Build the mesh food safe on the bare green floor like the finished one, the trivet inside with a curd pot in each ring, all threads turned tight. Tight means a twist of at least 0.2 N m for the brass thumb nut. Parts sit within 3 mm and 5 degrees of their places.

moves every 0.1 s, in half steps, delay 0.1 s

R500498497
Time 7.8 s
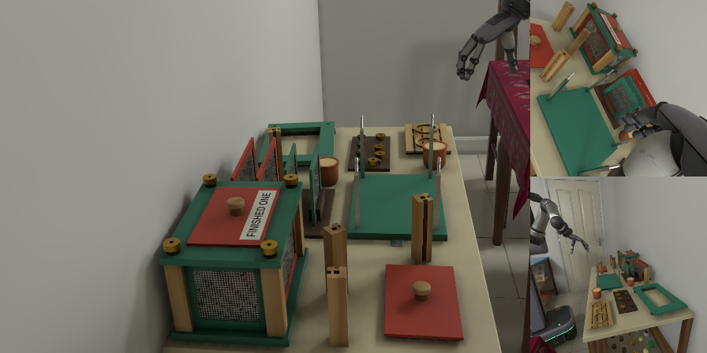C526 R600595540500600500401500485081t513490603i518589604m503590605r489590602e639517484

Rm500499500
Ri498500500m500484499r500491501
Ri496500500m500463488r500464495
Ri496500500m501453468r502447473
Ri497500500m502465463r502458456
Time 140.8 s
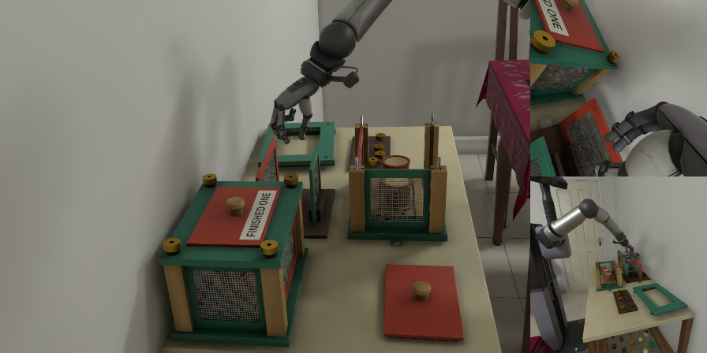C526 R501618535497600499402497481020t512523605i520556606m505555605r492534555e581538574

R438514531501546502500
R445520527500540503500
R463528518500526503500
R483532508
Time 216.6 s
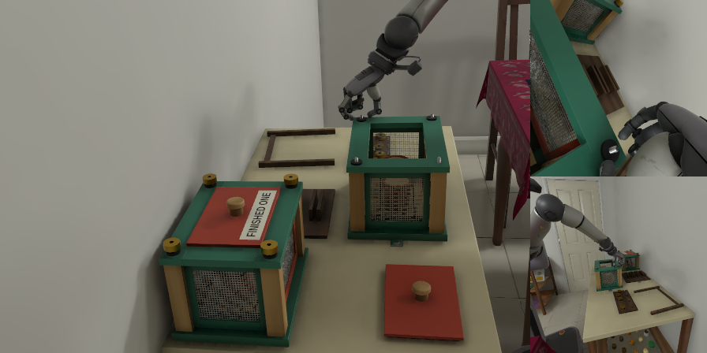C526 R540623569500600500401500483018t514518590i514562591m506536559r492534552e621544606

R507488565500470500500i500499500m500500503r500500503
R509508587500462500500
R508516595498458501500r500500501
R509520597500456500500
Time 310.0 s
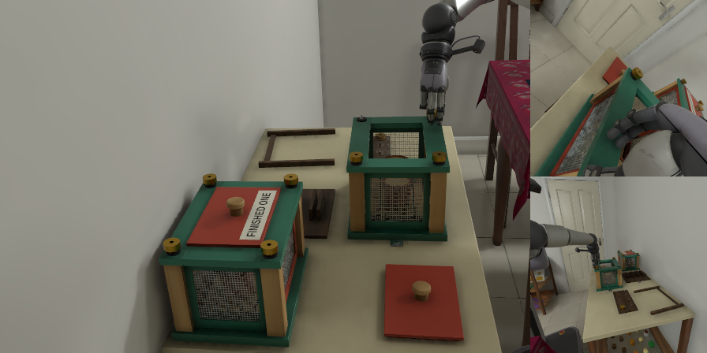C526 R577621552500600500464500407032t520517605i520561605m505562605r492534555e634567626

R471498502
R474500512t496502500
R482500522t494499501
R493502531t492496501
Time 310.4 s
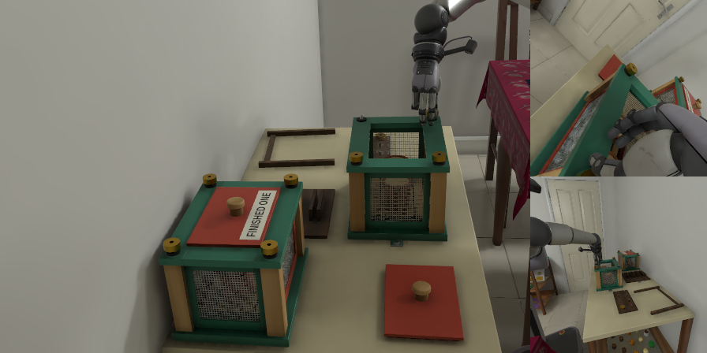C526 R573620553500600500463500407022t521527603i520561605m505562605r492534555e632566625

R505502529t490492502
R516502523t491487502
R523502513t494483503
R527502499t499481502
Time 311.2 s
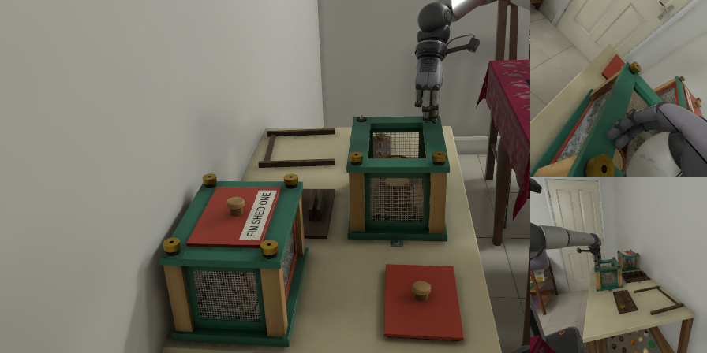C526 R577621556500600500464500407044t504505604i520561605m505562605r492534555e637568628

R507500477t511509501
R494500479t508513500
R484500482t504515500
R474500490t500515499
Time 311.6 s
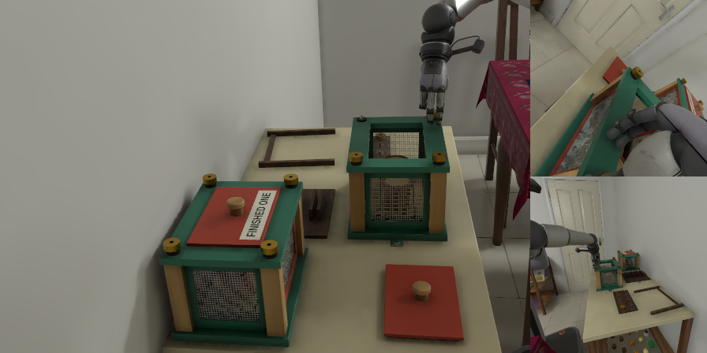C526 R577621553500600500464500407042t518507605i520561605m505562605r492534555e635567627

R472498499t497513499
R471500512t493510499
R477500523t491505499
R490502530t491499500
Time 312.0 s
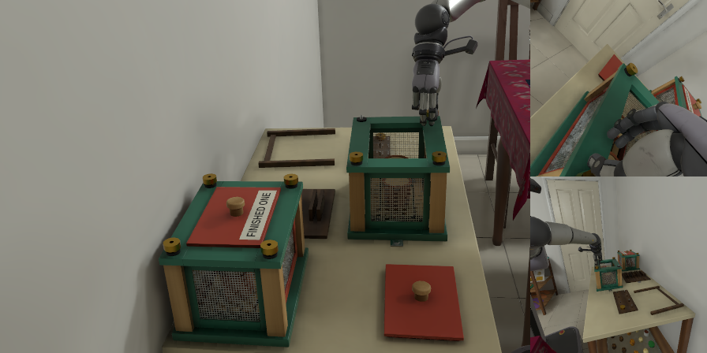C526 R573620553500600500463500407022t519527603i520561605m505562605r492534555e632566625

R505502529t491495501
R516502521t493491502
R525502516t496487503
R530502520t499485503
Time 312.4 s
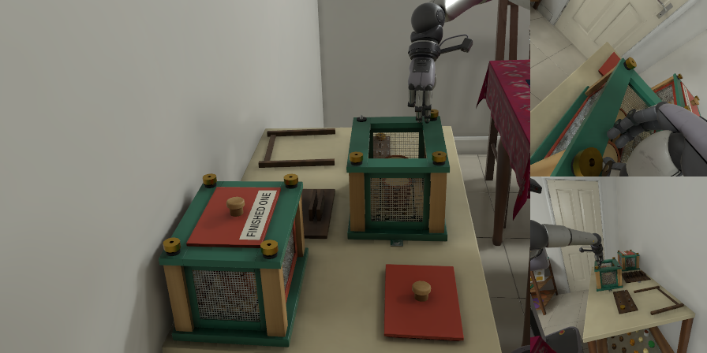C526 R573621557500600500464500407021t508528602i520561605m505562605r492534555e635567627

R532502521t503485502
R524500514t507489501
Rt505497500
Rt503503500
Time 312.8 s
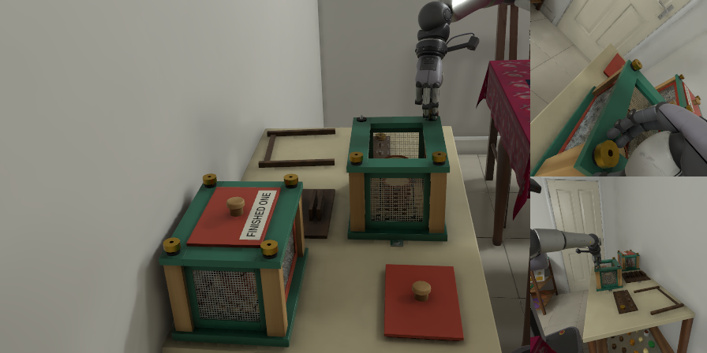C526 R577621560500600500464500407037t510512605i520561605m505562605r492534555e640571630

Rt502505500
Rt501504500
Rt500506500i500495500m500495500
R502500499t500505500
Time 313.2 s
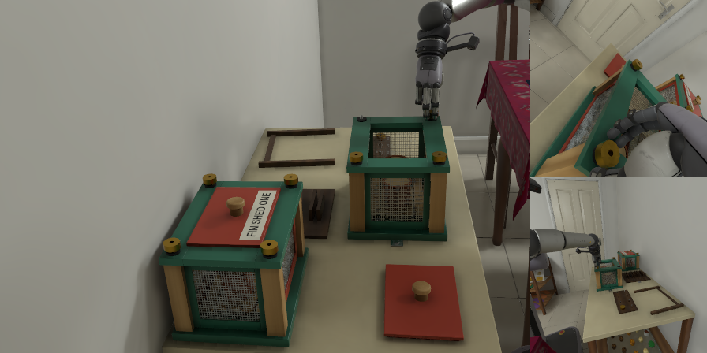C526 R577621560500600500464500407032t513516605i520561605m505562605r492534555e640571630

R500502497500514500500t500505500i500495500m500495500
R502502499500550500500t500505500i500494500m500494500
R502500499500586500500t500502500m500495500
R502500499501610502500i499498500m500499500
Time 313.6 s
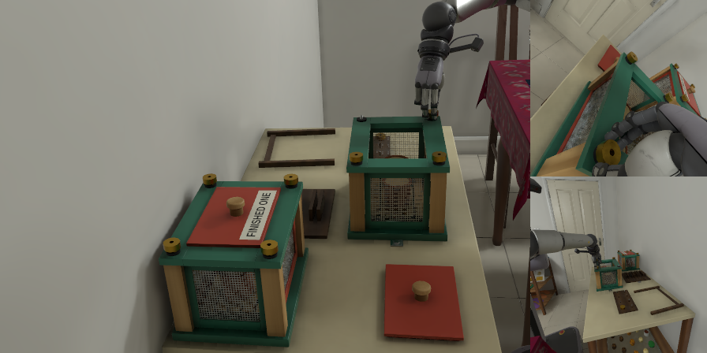C526 R578621560500600501443501418021t512521605i521555606m505555606r492534555e643573631

R500500497501618502500t501511497i498495498m500494497r500500499e502500503
R499498498500622503500t502520494i498490497m500489495r500500498
R499498498498624501500t503524491i498487495m500486493r500500497
R499498498500626503500
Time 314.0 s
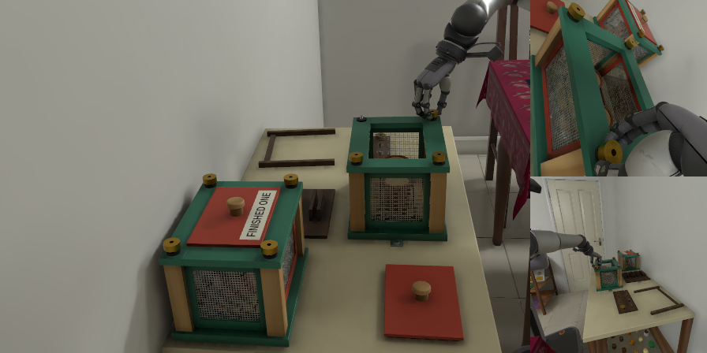C526 R578621560501600501403501475018t512524604i520554605m505555605r492534553e640570630

R499498498500622503500m499487494r500500498
R499496498500606503500r500500498
R500496500500586503500r500500498
R500496500500574503500e446464446
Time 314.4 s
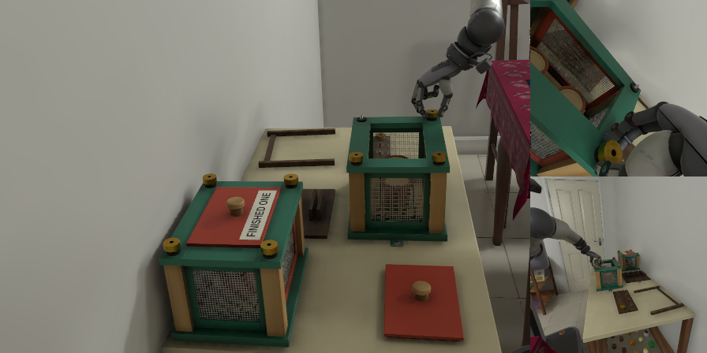C526 R577622560501600501408500539017t511524604i520553605m505555605r492534551e627556619

R500496500500566503500t505523491r500500498
R500496500498552501500
R503496500500538500500
R503496500500528500500t507523491r500501499
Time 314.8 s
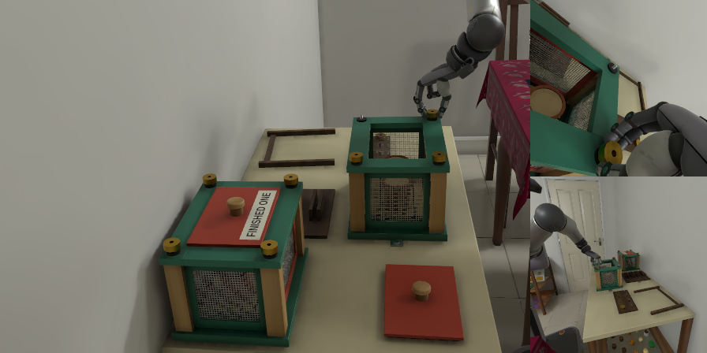C526 R577622560500600500425500566017t510524604i520553605m505555605r492534549e620553612

R502498499500492500500
hold
hold
Rt507523491r499501499
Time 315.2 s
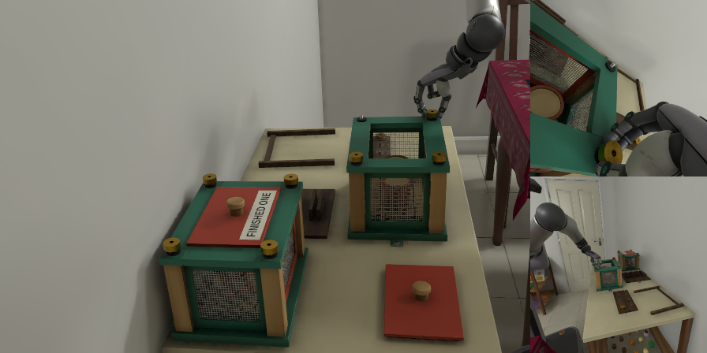C526 R577622560500600500423499564017t511524604i520553605m505555605r492535548e620553612

R502498499
Rt504514496i499493498m500492497
Rt501502500i500499500m500499500r501499501
Rt500499500i500501500m500501500
Rt500498500i500503500m500502500
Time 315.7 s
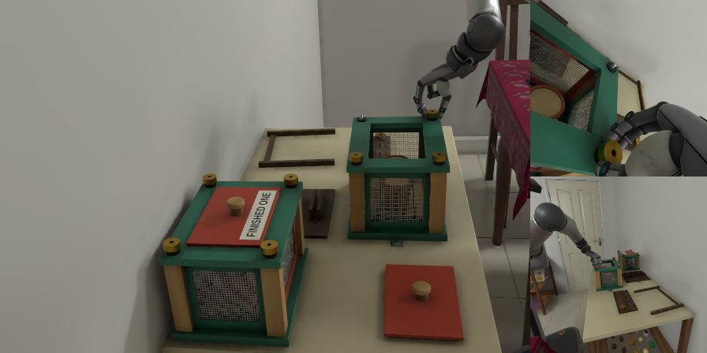C526 R577622560500600500423500563020t511522604i521554605m505556605r492535548e621553612

Rt500497500i500504500m500503500
Rt500495500i500506500m500505500r500500501
Rt501496500i499505500r500500504
Rr500499505
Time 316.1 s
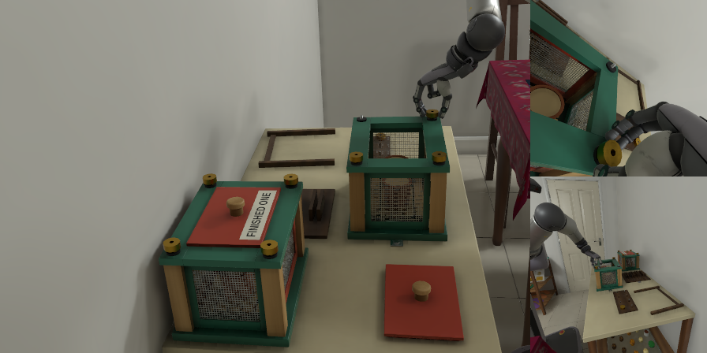C526 R577621560500600500423500564029t511518604i521559605m505560605r492534549e621553612

Rt501499500r500499505
hold
Rr499500502
Rm501500500
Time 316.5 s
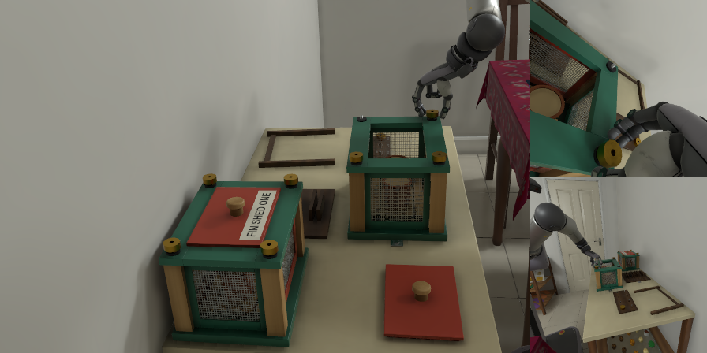C526 R577621560500600500423500564032t512517604i520561605m505561605r491533555e621553612

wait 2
Rt501502500m500499500
R502496499t501508499i500496500m500495499r500500499
Rt500505500m500495500r500500501
Ri500495500m500495500
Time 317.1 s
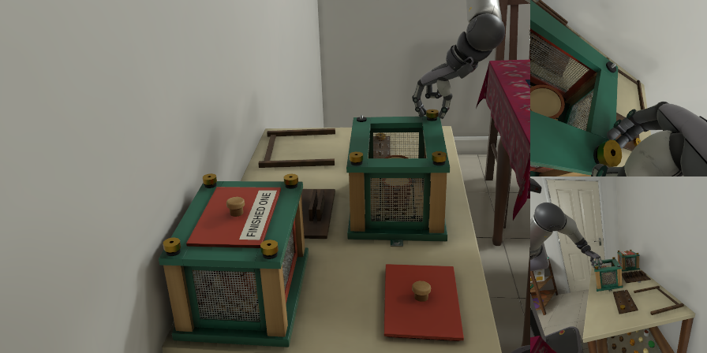C526 R577621560500600500423500564025t513521604i520559605m506559605r491533555e621553612

Rt500497501i500495500m500495500
R499498498i500495500m500499500
Rt501505499i499497499m500497499r500500499
Rt502519494i499492497m499491496r500500498
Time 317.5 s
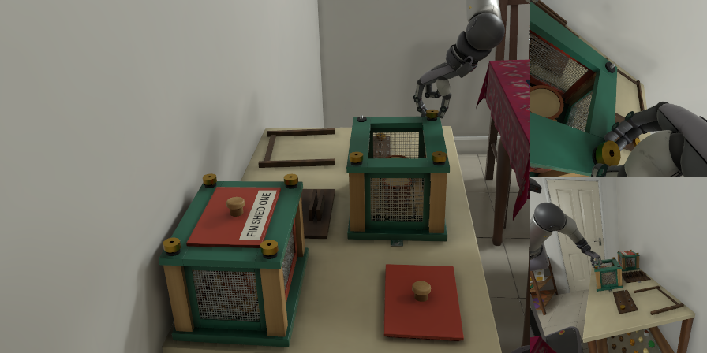C526 R577621560500600500423500564022t513520605i520554605m506555605r491533556e621553612

Rt503529489i498488495m499486494r500500497
Rt502522493i499490497m499489496
Rt503522492i498489496m500488495r500500498
R502498499500502500500t503523492r500500498
R500498497500514500500r500500498
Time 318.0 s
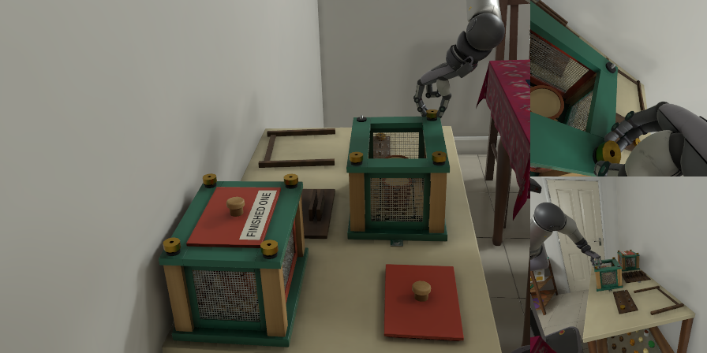C526 R577621560500600500423500564018t512523604i520553605m506554605r491533552e621553612

R500498497500528500500t503524491r500500498
R500498497500540500500t503525490i498488496m499487494r500500498
R500498497500546500500t505528489i498487496m499485494r500501498e474494470
R502498499500548500500t507531487i498486495m498484493r500501498
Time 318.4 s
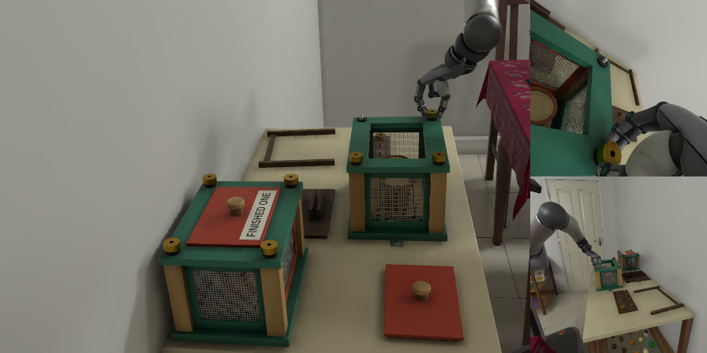C526 R577621560500600500437500578018t510523604i520553605m506555605r491534550e617551608

R502498499500548500500m498483492
R504498499500546500500r500501498
R504498499500542500500t508530486
R504498499500536500500
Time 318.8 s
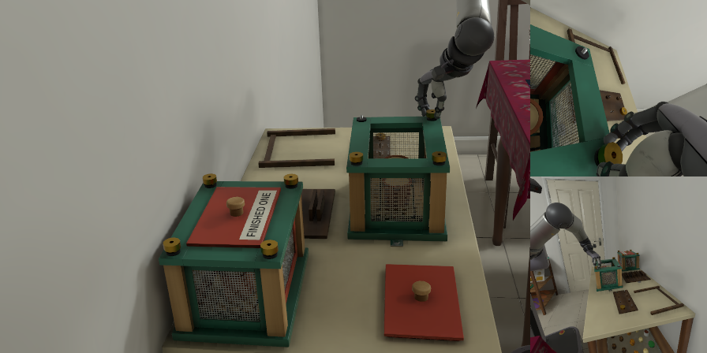C526 R577621560500600500458500591017t509524604i520551604m505555605r491535548e614550604

R504498499500534500500
R504498499500530500500e493490481
R504498499500526500500t510529487m500481491r500501500
hold
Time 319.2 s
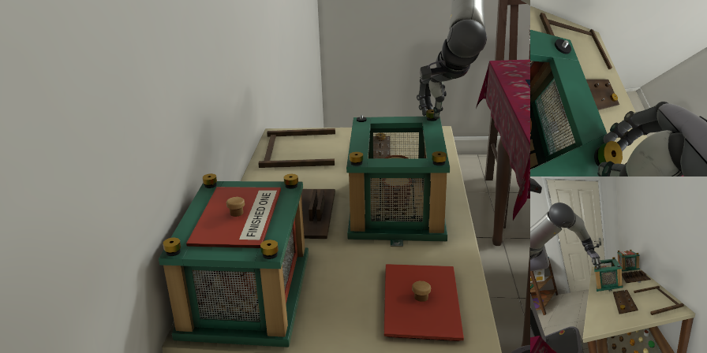C526 R577621560500600500477500597016t508525603i521552604m505555605r491536547e612549600

R504498499500508500500
Rt511529487i496487495
hold
Rt512530487
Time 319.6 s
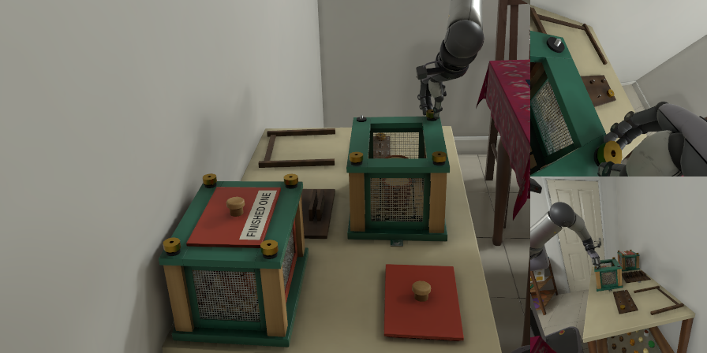C526 R577621560500600500481500598017t509525604i520552605m506555605r491536547e612549599

R503498498500502500500e501494494
R503498498500510500500e501484484
R503498498500520500500e500476474
R503498498500526500500t513530486i498485494
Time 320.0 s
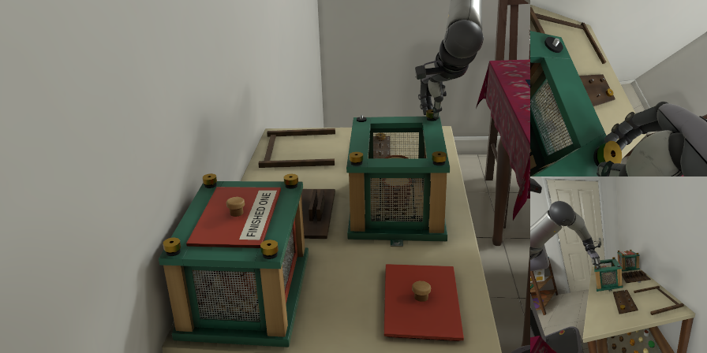C526 R577621560500600500483500599017t509524604i519553605m506555605r491536547e612548598

R503498498500528500500e499482476
R503498498500520500500
hold
hold
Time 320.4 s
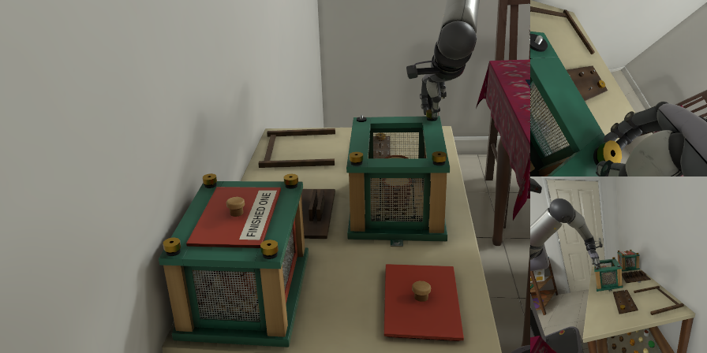C526 R577621560500600500497500600017t510524604i520552605m506555605r491536547e612544594

hold
R503498498500502500500t507516495i498493498m499490496
Rt499500500i500499500m500499500
Rt500499500i500502500m500501500
Rt501498500i500503500m500502500
Rt501497500i500504500m500503500
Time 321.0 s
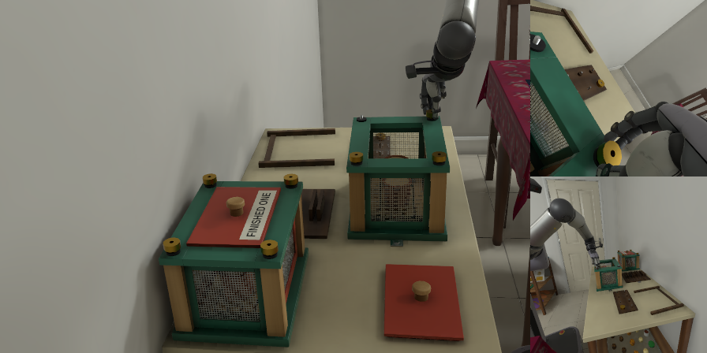C526 R577621560500600500498500600022t509522604i521555605m506557606r491536547e612544594

Rt502494500i500506500m500506500r500499502
Rt502495500i499506500m500504499r500498505
Rt502498500i499503500m500501499r500498506
hold
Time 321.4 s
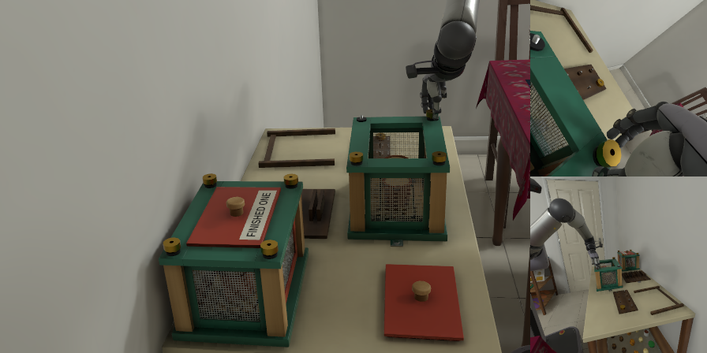C526 R577621560500600500498500600032t511517604i520561605m506562605r491534550e612544594

Rr500500503
R500486497t501499500i500501500m500501500r500500502
R500462500e519470493
R497448512500492500500t500498500i500502500m500502500r500500501e534462504
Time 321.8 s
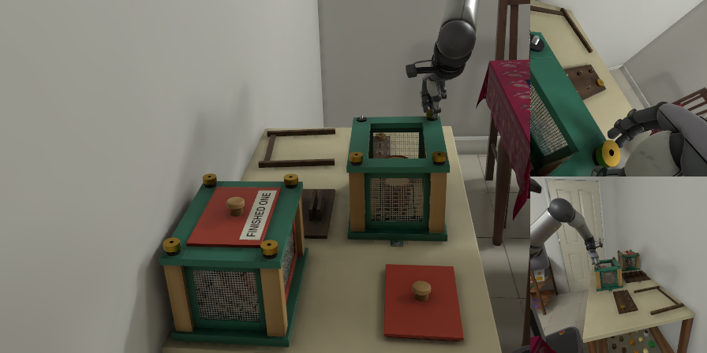C526 R577619560500600500498500600032t513517604i520562605m506562605r491534555e612543594

R491450535500480500500
R488470557500468500500
R482496575500462500500
R481516580500458500500e543528575
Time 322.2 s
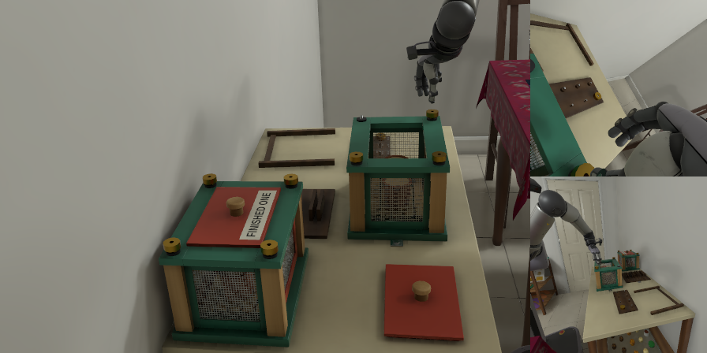C526 R575613569500600499483501598035t512516604i520563605m506563605r491534555e620540601

R480526582502456499500e544540580
R480528582501456502500
R480528582501456502500
R480528582501456502500
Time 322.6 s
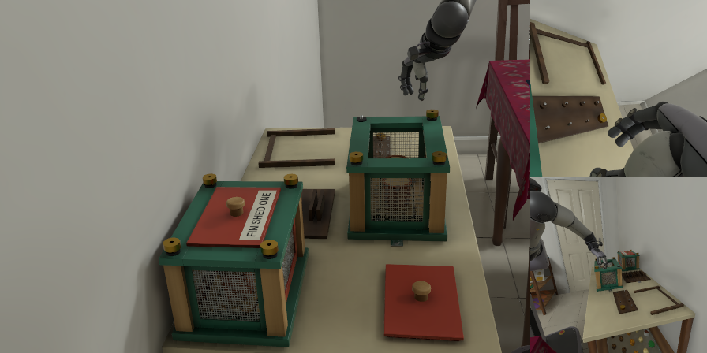C526 R571618583500600499457501590035t512516604i520563605m506563605r491534555e629547615

R480528582500454500500
R480528582500454500500e568582571
R480528582501454502500e572610571
R480528582501456502500e571640562
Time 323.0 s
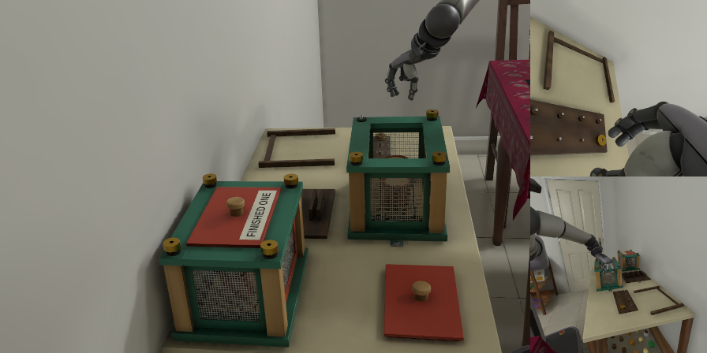C526 R568622596500600499437501578035t512516604i520563605m506563605r491534555e638556624

R478528580503456500500e568658549
R478532580502456499500e560654529
R480536582503456500500e558626513
R481552580503458500500e548588503
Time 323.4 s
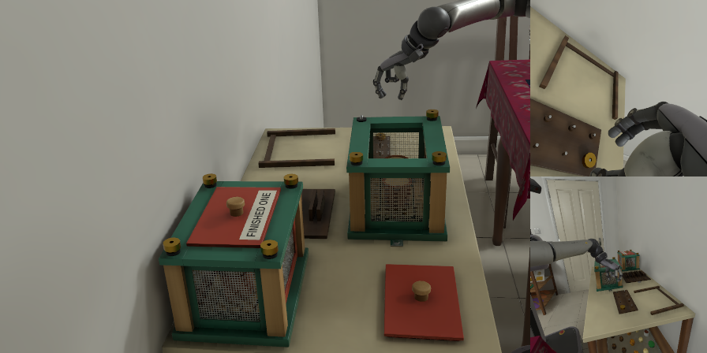C526 R564627610500600499419501558035t512516604i520563605m506563605r491534555e649580633

R485574575501462502500
R487592558501468502500
R493600536500480500500
R496588518
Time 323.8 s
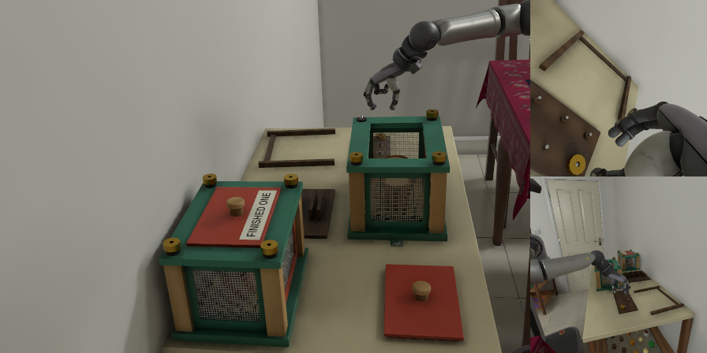C526 R562643623500600499407500538035t512516604i520563605m506563605r491534555e657593633

R499566506500496500500
R500540500
R500520497
hold
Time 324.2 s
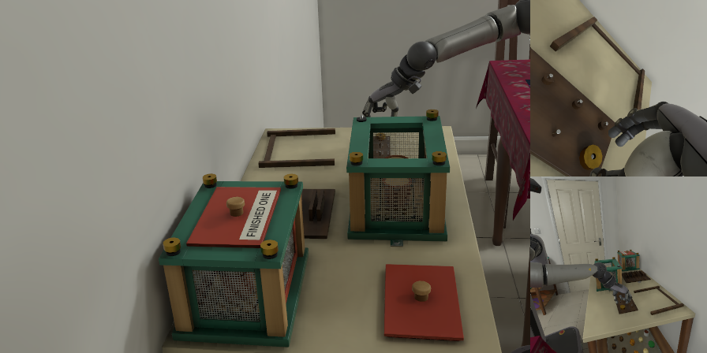C526 R562652624500600499407500536035t512515604i520563605m506563605r491534555e655592633

hold
hold
R496514498503500500500
R494528499
R496538501
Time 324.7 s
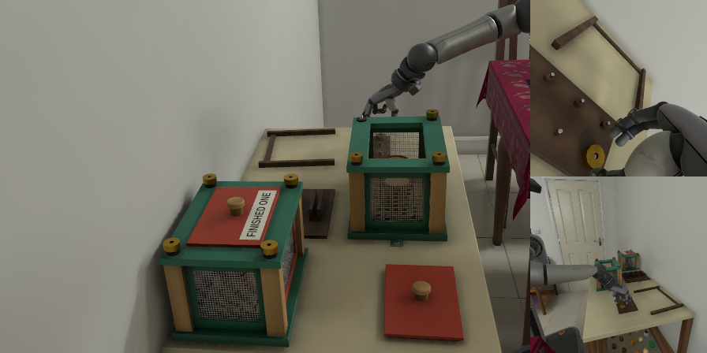C526 R561654624500600500407500536035t512515604i520563605m506563605r491534555e653588634

R499536498
R500524497500498500500
hold
hold
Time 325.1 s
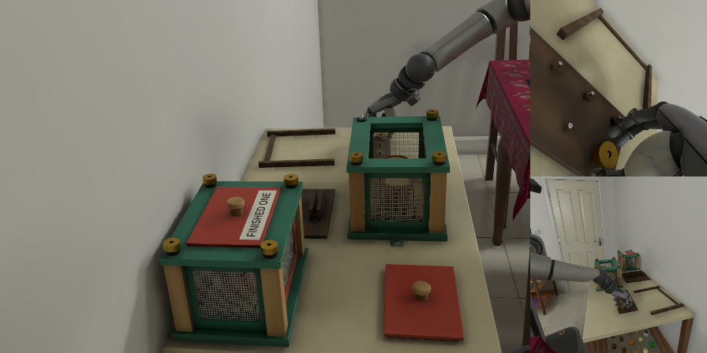C526 R561659624500600500407500536035t512515604i520563605m506563605r491534555e649583633

Rt500504500i500496500m500496500
Ri500495500
Rt500504500m500496500
Rt500504500i500496500m500496500
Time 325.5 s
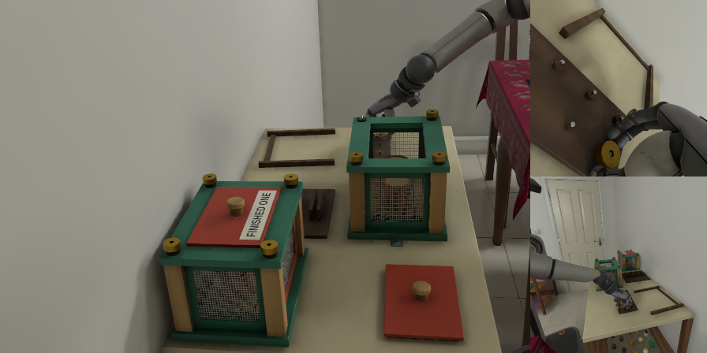C526 R561660624500600500407500536030t512518604i520560605m506560605r491534555e648582633

Ri500496500m500496500
Rt500503500i500496500m500496500
Rt500503500i500496500m500495500
Rt500498500i500495500m500501500
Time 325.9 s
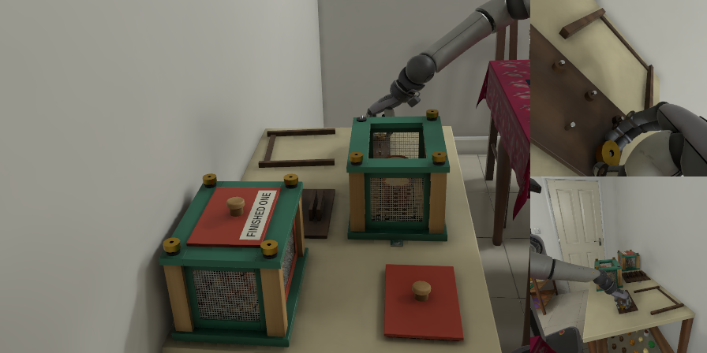C526 R561659624500600500407500536022t513521604i520555605m506556605r491534555e648582633

Rt500502500i500499500m500499500
Rt501507499i499499499m499498499r500500499
Rt501511498i499498499m499496499r500500497
Rt501507498i499498499m500497499
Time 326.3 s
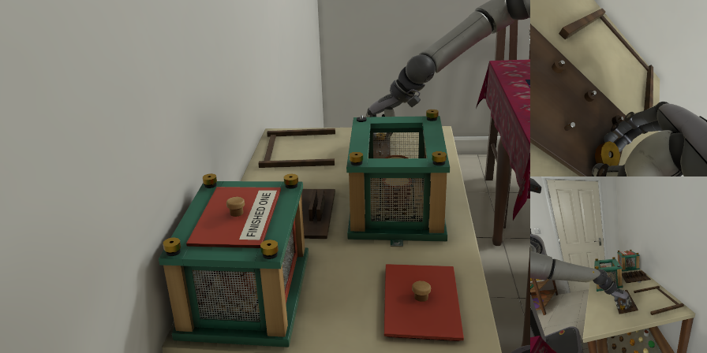C526 R561659624500600500407500536021t513521604i520554605m505555605r491534555e648582633

Rt500507499i500496499m500496499
Rr500500498
Rr500500498
Rt501507498r500500498
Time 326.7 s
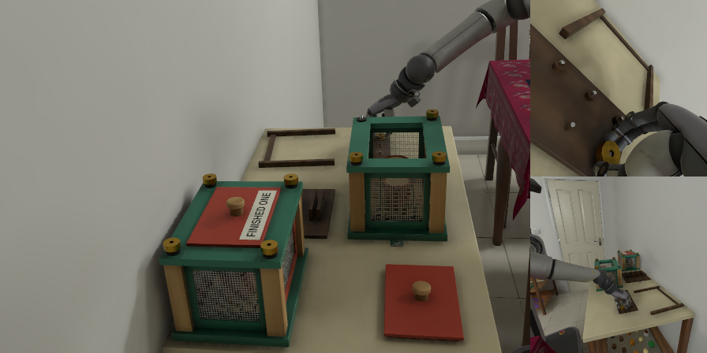C526 R561659624500600500407500536020t512522604i520554605m505555605r491534552e648582633

Rt501508498i499496499r500501498
Rm500496498r500501498
R500494500m500495498r500501498
R500474500r500501498
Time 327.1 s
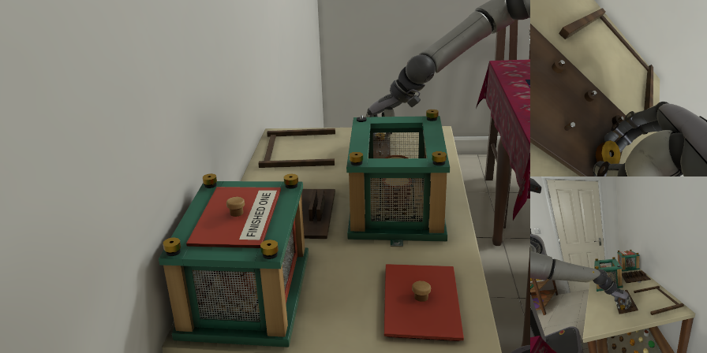C526 R561659624500600500407500536020t513522604i520554605m505555605r491535549e648582633

R499446498
R499414496t500509498r500501499
R499388493500498500500i499495499
R498376481500492500500
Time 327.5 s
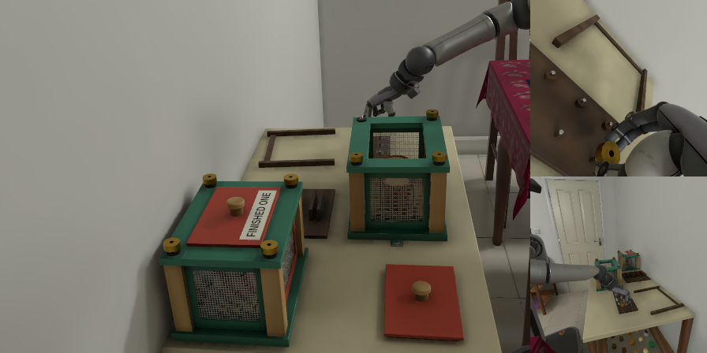C526 R560650624500600500407500536020t512522604i520554605m505555605r491536547e655592633

R490378465500482500500t501510498
R482398443502470499500
R474422424502462499500
R471448414500456500500
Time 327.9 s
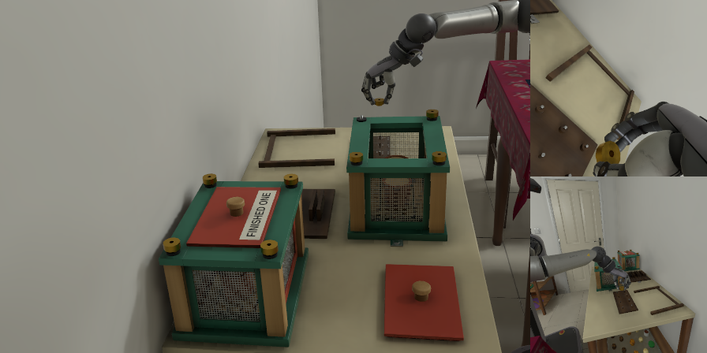C526 R558630618500600500403500524019t512522605i520554605m505555605r491536547e653587634

R470464409500454500500
R471474411500454500500
R471476411500454500500e448430479
R470478409497454500500e449440476
